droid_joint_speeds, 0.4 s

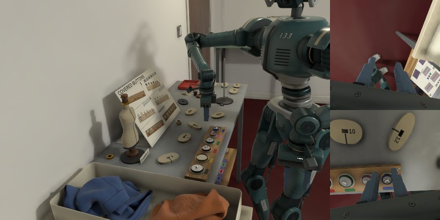R joints 86 43 -111 121 -106 71 -68, 355 -149 84, 1 0 -100, -51 -86 -1, 26. L joints 79 87 -98 114 -99 72 -102, 342 418 102, -1 0 -100, 76 -65 -1, 40. Torso joints 480. Base. Camera 876 932 661, -26 -88 -40, -95 31 -8

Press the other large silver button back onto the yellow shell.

[0.10, 0.76, -0.12, 0.09, 0.01, -0.09, -0.68, 0.77, 0.01, 0.00, 0.01, 0.01, 0.00, 0.01, 0.00, 0.64, -0.004, 0.000, 0.000, 0.000]
